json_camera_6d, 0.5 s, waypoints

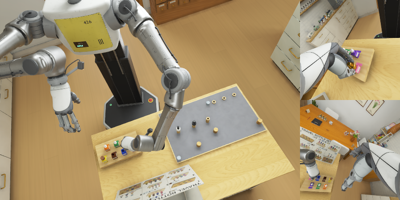R -280 56 833, 13 50 86, 5 86 -51, 104, tips 9 -10 133, 25 112 135, 7 113 135, -11 113 131. L -98 265 1220, 13 50 85, 92 26 -29, 17, tips 15 -32 135, 26 -68 136, 6 -63 135, -11 -47 60. Base. Camera 1253, -13 -50 -86
{"right": {"position": [-0.280, 0.056, 0.833], "rotation": [0.990, -0.111, -0.085, 0.053, 0.861, -0.505], "gripper": 0.104, "thumb": [0.009, -0.010, 0.133], "index": [0.025, 0.112, 0.135], "middle": [0.007, 0.113, 0.135], "ring": [-0.011, 0.113, 0.131]}, "left": {"position": [-0.098, 0.265, 1.220], "rotation": [0.366, -0.826, 0.429, 0.921, 0.256, -0.293], "gripper": 0.017, "thumb": [0.015, -0.032, 0.135], "index": [0.026, -0.068, 0.136], "middle": [0.006, -0.063, 0.135], "ring": [-0.011, -0.047, 0.060]}, "base": [0.000, 0.000, 0.000]}

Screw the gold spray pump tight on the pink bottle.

{"right": {"position": [-0.278, 0.055, 0.833], "rotation": [0.990, -0.111, -0.085, 0.054, 0.862, -0.504], "gripper": 0.104, "thumb": [0.009, -0.010, 0.133], "index": [0.025, 0.112, 0.135], "middle": [0.007, 0.113, 0.135], "ring": [-0.011, 0.113, 0.131]}, "left": {"position": [-0.098, 0.265, 1.221], "rotation": [-0.316, -0.800, 0.510, 0.940, -0.337, 0.053], "gripper": 0.027, "thumb": [0.014, -0.027, 0.134], "index": [0.026, -0.073, 0.136], "middle": [0.006, -0.069, 0.135], "ring": [-0.011, -0.046, 0.060]}, "base": [0.000, 0.000, 0.000]}
